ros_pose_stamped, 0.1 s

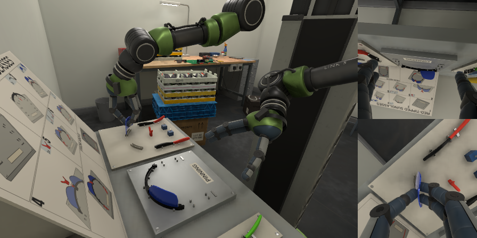R 394 -329 47, -4 5 -100, -73 68 6, 0, tips 0 -7 145, 12 8 146, -12 7 147. L 277 -22 51, 77 -28 -57, 29 95 -6, 126, tips 0 75 145, 12 -74 147, -12 -74 147. Base. Camera 614 184 313, -59 -69 -43, -77 63 4
right_pose: {position: {x: 0.3939, y: -0.3294, z: 0.0474}, orientation: {x: 0.396, y: -0.917, z: -0.030, w: 0.010}}
right_gripper: {position: 0.0000}
right_thumb: {thumb_x: 0.0000, thumb_y: -0.0066, thumb_z: 0.1449}
right_index: {index_x: 0.0115, index_y: 0.0083, index_z: 0.1462}
right_middle: {middle_x: -0.0115, middle_y: 0.0073, middle_z: 0.1466}
left_pose: {position: {x: 0.2770, y: -0.0220, z: 0.0508}, orientation: {x: 0.117, y: 0.879, z: -0.096, w: 0.453}}
left_gripper: {position: 0.1261}
left_thumb: {thumb_x: 0.0000, thumb_y: 0.0752, thumb_z: 0.1454}
left_index: {index_x: 0.0115, index_y: -0.0741, index_z: 0.1465}
left_middle: {middle_x: -0.0115, middle_y: -0.0741, middle_z: 0.1465}
base: {forward: 0.0000, left: 0.0000, turn_left: 0.000}

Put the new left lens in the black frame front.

right_pose: {position: {x: 0.4044, y: -0.2931, z: 0.0629}, orientation: {x: 0.397, y: -0.918, z: -0.019, w: -0.008}}
right_thumb: {thumb_x: 0.0000, thumb_y: 0.0079, thumb_z: 0.1381}
right_index: {index_x: 0.0115, index_y: -0.0026, index_z: 0.1415}
right_middle: {middle_x: -0.0115, middle_y: -0.0053, middle_z: 0.1406}
left_pose: {position: {x: 0.2768, y: -0.0218, z: 0.0509}, orientation: {x: 0.117, y: 0.878, z: -0.096, w: 0.454}}
base: {forward: -0.0001, left: 0.0001, turn_left: 0.000}
